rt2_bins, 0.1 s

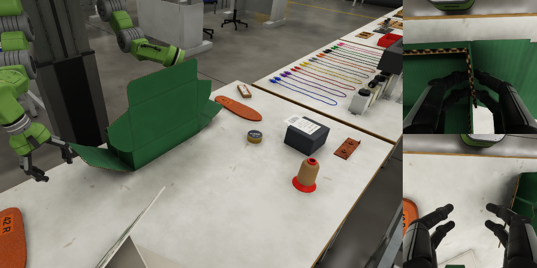R 548 -333 92, 14 24 -96, -3 97 24, 60, tips 19 -38 147, 18 38 146, -18 37 146, -18 -38 146. L 542 164 25, 14 -1 -99, 5 100 0, 0, tips 19 12 148, 18 -2 140, -18 -7 142, -18 6 141. Base. Camera 1258 -470 663, -55 58 -60, 71 70 3

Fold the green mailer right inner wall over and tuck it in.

0 127 128 128 128 128 128 134 128 128 128 128 128 128 128 128 128 128 128 128 128 128 128 128 128 128 255 128 128 128 128 128 128 128 128 128 128 128 128 128 128 128
